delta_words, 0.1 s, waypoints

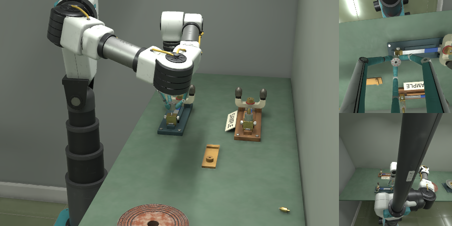R 4 693 1660, 0 100 0, 72 1 70, 21, tips 0 -16 198, 15 9 199, -15 9 199. Base. Camera 795, 0 40 92, 100 1 0

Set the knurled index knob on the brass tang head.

R left 2 down 9 away 15 tipaway 1 ccw 8 close 14t500512495i480491493m521489491 B500501500
